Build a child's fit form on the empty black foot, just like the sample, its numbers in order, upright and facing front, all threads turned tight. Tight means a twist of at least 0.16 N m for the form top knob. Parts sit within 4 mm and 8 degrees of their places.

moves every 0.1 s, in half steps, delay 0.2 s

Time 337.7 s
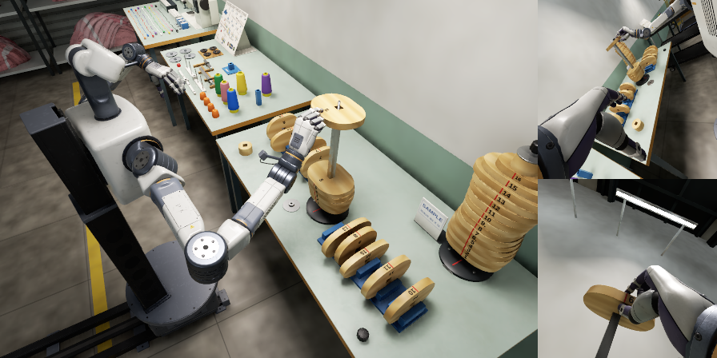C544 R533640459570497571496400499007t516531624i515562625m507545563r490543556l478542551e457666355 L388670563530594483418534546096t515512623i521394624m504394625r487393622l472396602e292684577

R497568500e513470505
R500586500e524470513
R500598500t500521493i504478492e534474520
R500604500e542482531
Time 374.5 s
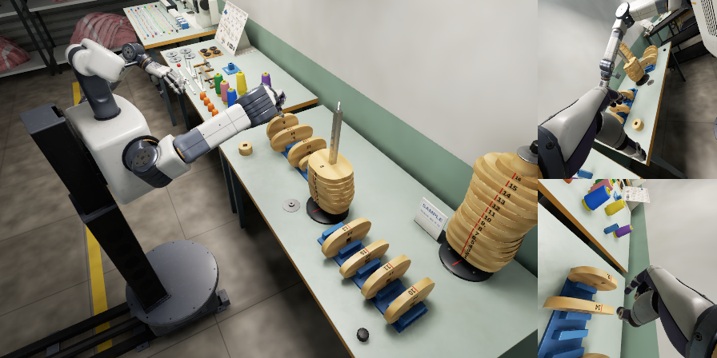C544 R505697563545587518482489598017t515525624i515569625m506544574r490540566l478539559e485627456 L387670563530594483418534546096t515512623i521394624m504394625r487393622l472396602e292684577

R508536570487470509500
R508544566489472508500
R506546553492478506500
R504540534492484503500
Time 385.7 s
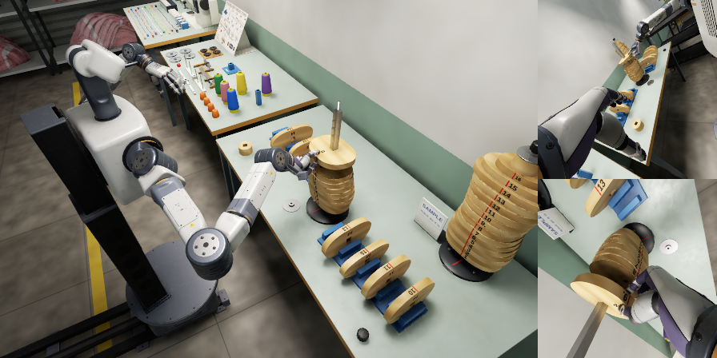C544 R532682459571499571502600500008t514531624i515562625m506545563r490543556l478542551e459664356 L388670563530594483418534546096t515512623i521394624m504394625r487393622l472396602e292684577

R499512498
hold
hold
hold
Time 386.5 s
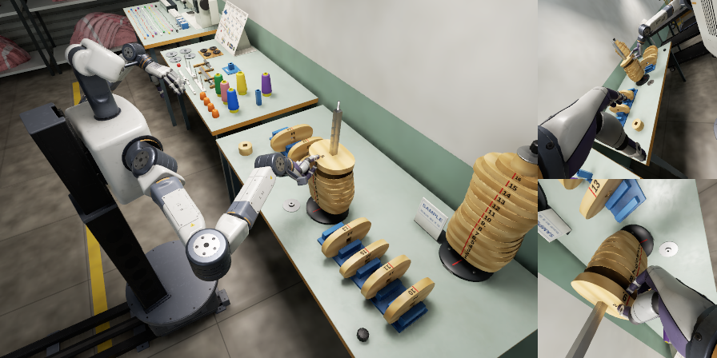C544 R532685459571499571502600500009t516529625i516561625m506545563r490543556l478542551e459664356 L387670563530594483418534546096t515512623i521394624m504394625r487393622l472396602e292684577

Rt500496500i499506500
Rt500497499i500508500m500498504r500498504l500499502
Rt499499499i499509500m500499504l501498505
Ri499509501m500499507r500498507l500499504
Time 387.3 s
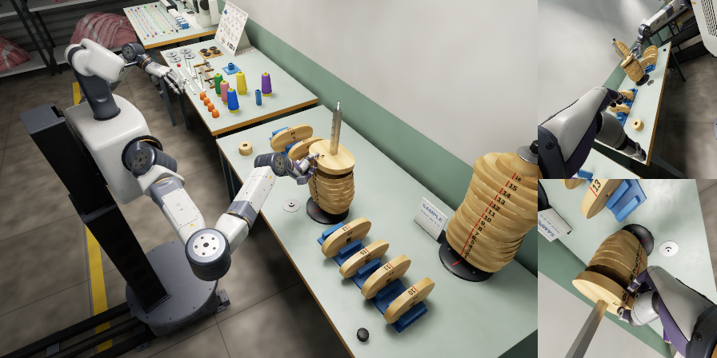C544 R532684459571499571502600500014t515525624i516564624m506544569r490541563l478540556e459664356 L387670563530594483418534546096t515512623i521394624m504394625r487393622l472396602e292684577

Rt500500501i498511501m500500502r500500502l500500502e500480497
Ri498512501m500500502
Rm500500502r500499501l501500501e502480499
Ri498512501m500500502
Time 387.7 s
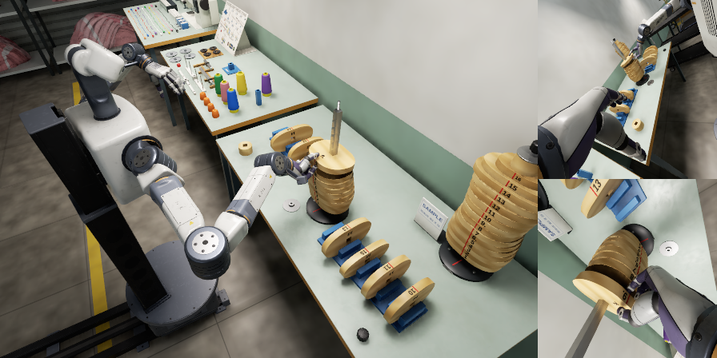C544 R532684459571499571502600500015t515525625i515566625m506543572r490541565l478540559e459662356 L387670563530594483418534546096t515512623i521394624m504394625r487393622l472396602e292684577

Ri498512501m500500502l501499501e502480499
Ri498513501e502478499
Re500478500 Le501500502
hold
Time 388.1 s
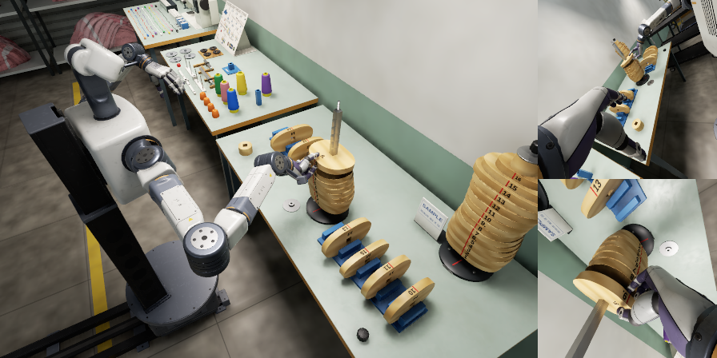C544 R532684459571498571502600500015t515525625i515567625m506543574r490540566l479539560e459657356 L387670563530594483418534546096t515512623i521394624m504394625r487393622l472396602e292684577

Ri498513501e501484502 Le501498502
Re500480503
Re501478502 Le500498500
Ri499513501
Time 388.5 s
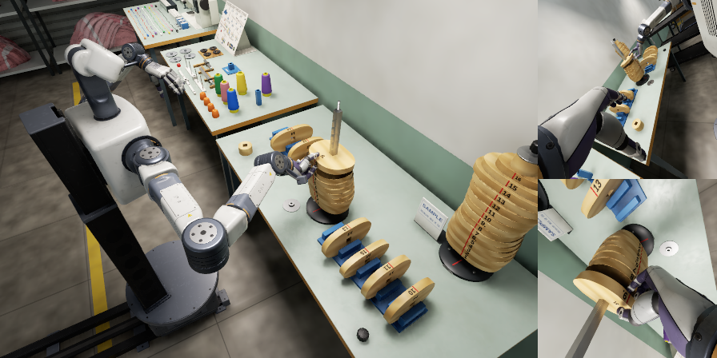C544 R532684459571498571502600500015t515525625i515567625m506543574r490540566l479539560e459654356 L387670563530594483418534546096t515512623i521394624m504394625r487393622l472396602e292684577

Re500480503
Re500478500
Re502478506
Re502478506
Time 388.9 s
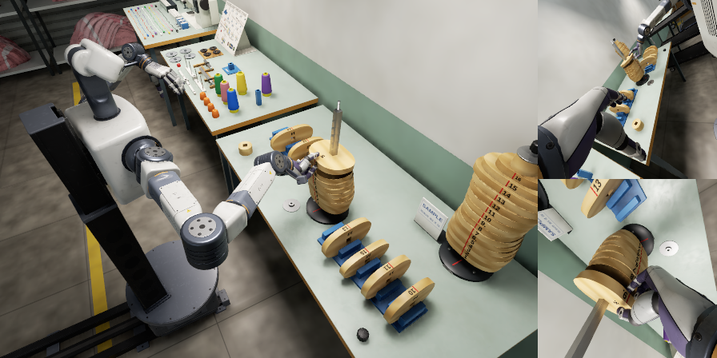C544 R532684459571499571502600500016t515525625i515568626m506543574r490540566l479539560e459650356 L387670563530594483418534546096t515512623i521394624m504394625r487393622l472396602e292684577

Re501476504
Ri498513500e502478503
Re503476508
Re502472506
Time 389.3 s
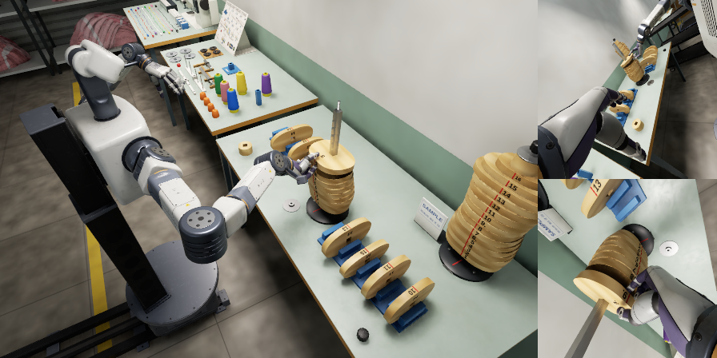C544 R532684459571499571502600500016t515525625i515568626m506543574r490540566l479539560e460645357 L387670563530594483418534546096t515512623i521394624m504394625r487393622l472396602e292684577

Re502474506
Re502470506
Re503464510
Re502462513
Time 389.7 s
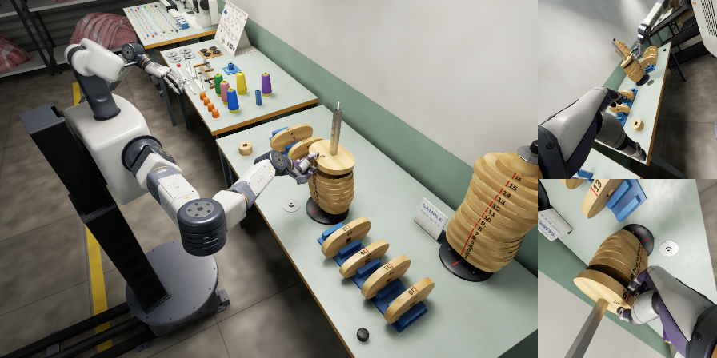C544 R532684459571498571502600500016t515525625i515568625m506543574r490540566l479539560e460638358 L387670563530594483418534546096t515512623i521394624m504394625r487393622l472396602e292684577

Re503462515
Re502464513
Ri498514501e503464518
Re504464519
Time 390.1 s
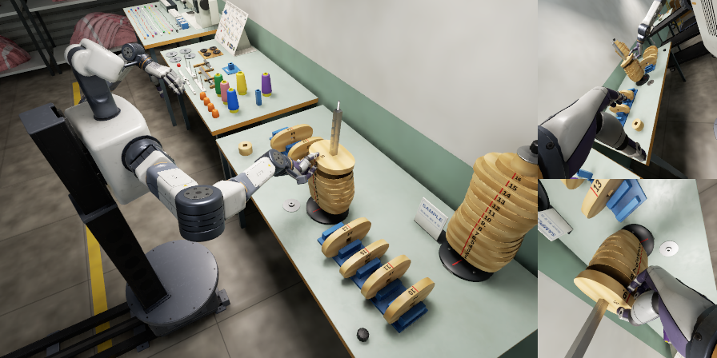C544 R532684459571499571502600500016t515525625i515568625m506543574r490540566l479539560e460630361 L387670563530594483418534546096t515512623i521394624m504394625r487393622l472396602e292684577

Ri499514501e504466519
Re504470519
Ri499513500e503474518
R500512497e502480513
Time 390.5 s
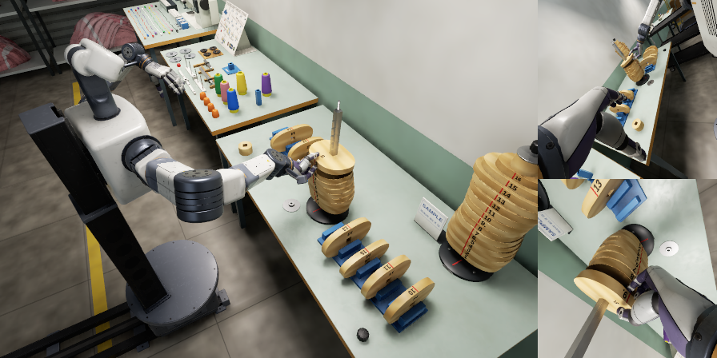C544 R532684459571499571502600500016t515525625i515568626m506543574r490540566l479539560e460621366 L387670563530594483418534546096t515512623i521394624m504394625r487393622l472396602e292684577

R491512494e496492501
R480512490
R472510485
R473506483503500500500
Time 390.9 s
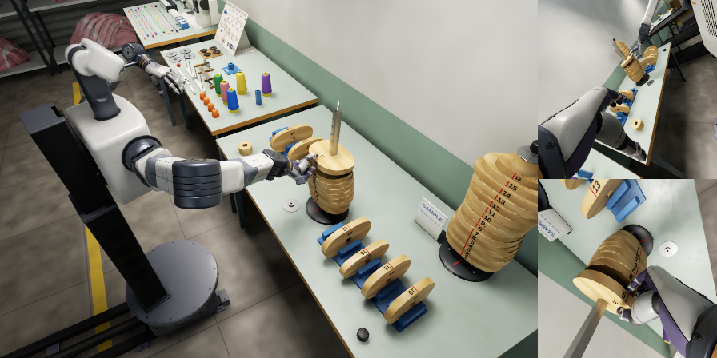C544 R530685458571499571502600500017t515525625i515571625m506543574r490540566l479539560e459617367 L387670563530594483418534546096t515512623i521394624m504394625r487393622l472396602e292684577

R474506484507504500500i499507500
R476502487516508501500i499500500
R481502484528512502500i501490500e475562454
R487506478540516501500i501489500e471576449
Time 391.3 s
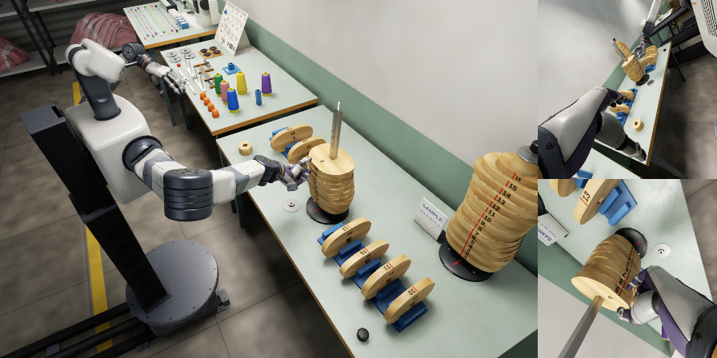C544 R524685455573495568501600505022t515525625i514580626m506543574r490540566l479539560e454622361 L388670563530594483418534546096t515512623i521394624m504394625r487393622l472396602e292684577

R491510474546518502500e470578455
R499510471548520502500e472572464
R509512464551522503500e473570473
R517512458556524502500e477564477
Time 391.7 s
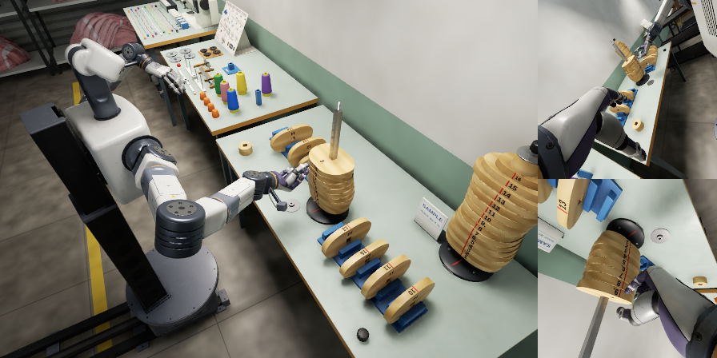C544 R523686449581476553503593537016t515525625i515569626m506543574r490540566l479539560e448638351 L387670563530594483418534546096t515512623i521394624m504394625r487393622l472396602e292684577

R524514454560524504500e485558486
R528514450562524505500
R534514451562524505500
R538514451561526503500
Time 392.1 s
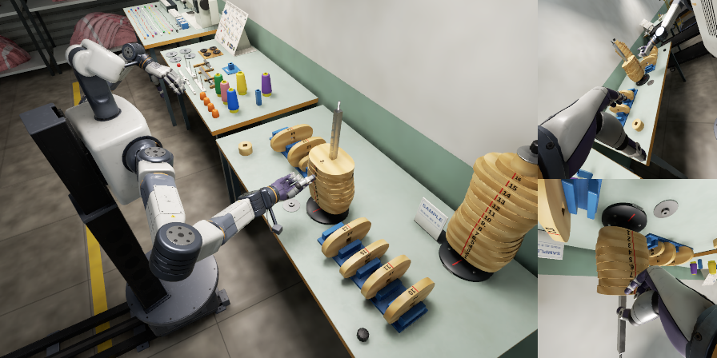C544 R528688438589461524511569572016t515525625i515569626m506543574r490540566l479539560e444651348 L387670563530594483418534546096t515512623i521394624m504394625r487393622l472396602e292684577

R543512447561526503500
R545512446564528504500
R547510445564528504500
R549508445562528505500
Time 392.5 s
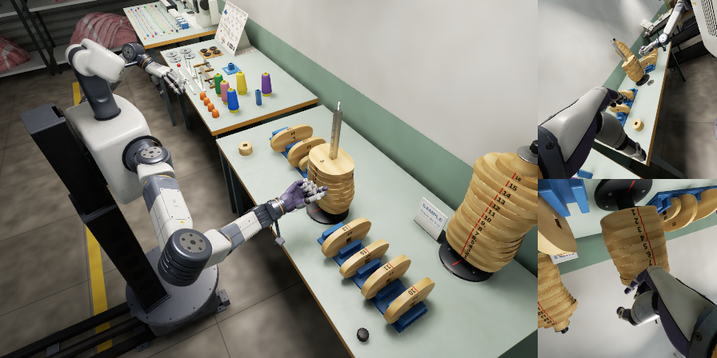C544 R537690425591460487526531592016t515525625i515569626m506543574r490540566l479539560e450656350 L387670563530594483418534546096t515512623i521394624m504394625r487393622l472396602e292684577

R550508447561528506500
R550508447561530506500
R551504444562530505500
R551504444562530505500
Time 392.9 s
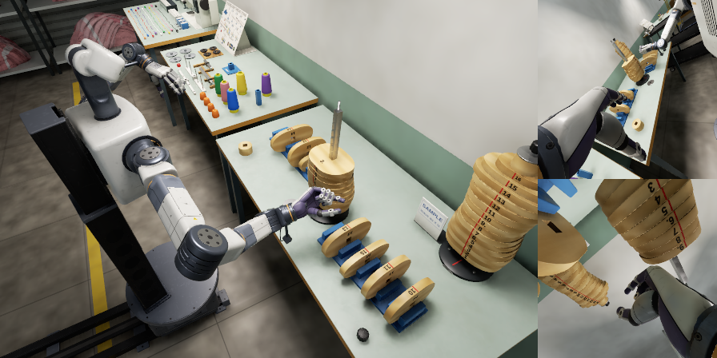C544 R548693412586477454545489589016t515525625i515569626m506543574r490540566l479539560e458658355 L387670563530594483418534546096t515512623i521394624m504394625r487393622l472396602e292684577

R550504447561530506500
R550502447561530506500
R551502444561530506500
R551502444561530506500
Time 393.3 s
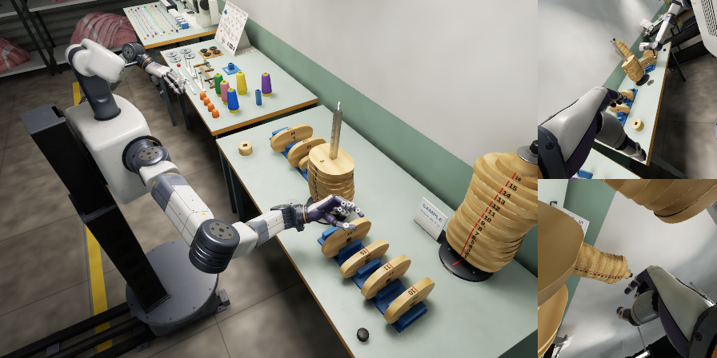C544 R558694399573507432563455563016t515525625i515569626m506543574r490540566l479539560e464658359 L388670563530594483418534546096t515512623i521394624m504394625r487393622l472396602e292684577

R551502444561530506500
R551502444561528506500
R548502444562528505500
R547502442562528505500
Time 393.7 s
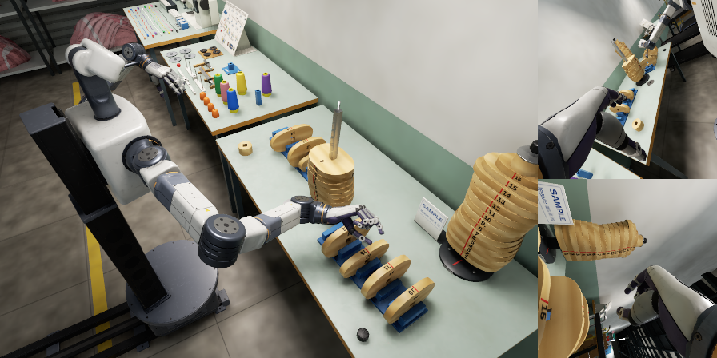C544 R569696386557542429575438523016t515525625i515569626m506543574r490540566l479539560e467658362 L388670563530594483418534546096t515512623i521394624m504394625r487393622l472396602e292684577

R547504445560528504500
R547506445561528503500
R543508447562528505500
R542510448561528503500
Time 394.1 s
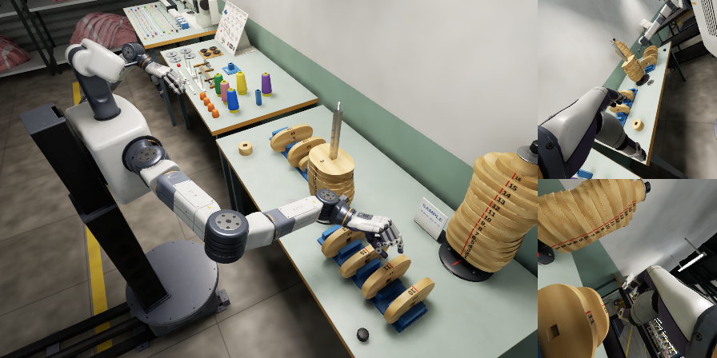C544 R578699374541573445576440477016t515525625i515569626m506543574r490540566l479539560e470657365 L387670563530594483418534546096t515512623i521394624m504394625r487393622l472396602e292684577

R538514451561528503500
R535520453560528504500
R530524456560528504500
R525530463558526503500
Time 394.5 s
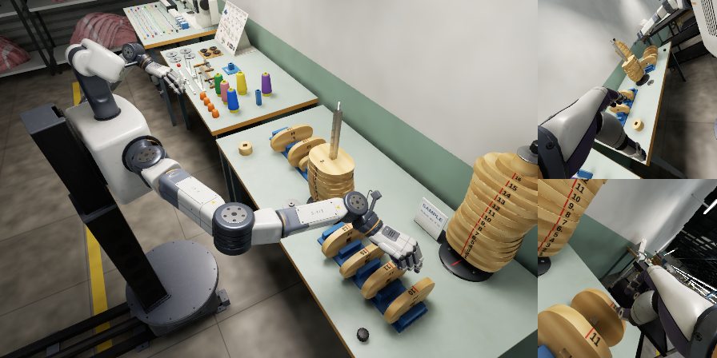C544 R586703364530592477569462438016t515525625i515569626m506543574r490540566l479539560e475655370 L387670563530594483418534546096t515512623i521394624m504394625r487393622l472396602e292684577

R519530472550524501500
R512528482542520500500
R505524489532516500500
R503518493520510500500
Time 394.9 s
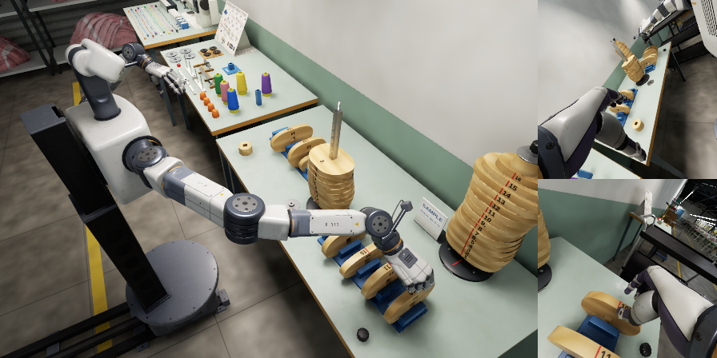C544 R591709360528596508556491418016t515525625i515569626m506543574r490540566l479539560e480655376 L388670563530594483418534546096t515512623i521394624m504394625r487393622l472396602e292684577

R502510499511506502500
hold
hold
hold
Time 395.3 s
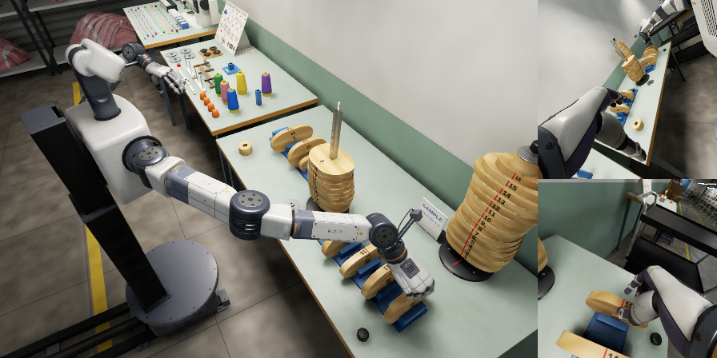C544 R591712359528595516551500414016t515525625i515569626m506543574r490540566l479539560e482656379 L388670563530594483418534546096t515512623i521394624m504394625r487393622l472396602e292684577

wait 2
R499502498
hold
R499502498
hold
